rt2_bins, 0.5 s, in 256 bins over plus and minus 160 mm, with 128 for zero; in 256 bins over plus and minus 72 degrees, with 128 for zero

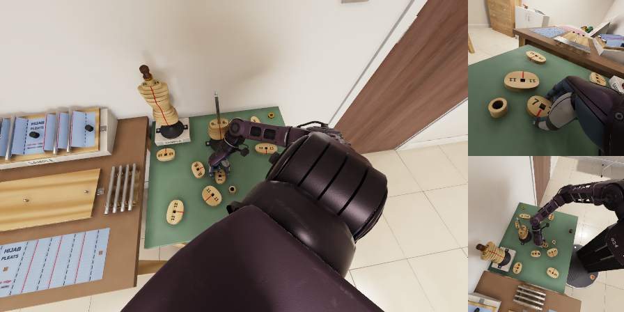R 324 -237 13, -34 25 -91, 59 81 0, 22, tips 13 15 105, 12 64 106, 5 37 62, -8 34 55, -18 33 50. Base. Head -49 61. Camera 93 -53 680, 32 -37 -87, -76 -65 0

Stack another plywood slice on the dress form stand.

0 135 131 157 128 128 120 232 128 128 128 127 129 128 128 128 125 128 128 126 129 129 126 128 128 128 128 128
